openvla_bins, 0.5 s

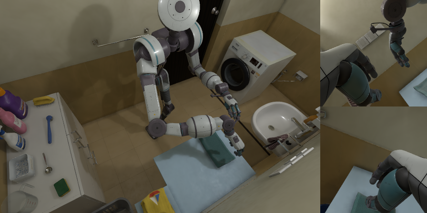R 533 296 1171, 19 55 82, 43 70 -57, 32, tips 21 32 153, 30 84 155, 6 85 155. L 571 74 1279, 28 95 13, -16 -9 98, 31, tips 21 -33 153, 30 -84 155, 6 -84 154. Base. Camera 2055, 6 -57 -82

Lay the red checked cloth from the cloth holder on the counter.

158 108 115 135 157 113 70 128 128 128 128 128 128 128 128 128 194 135 97 142 98 138 66 128 128 128 128 128 128 128 128 128 128 128 128
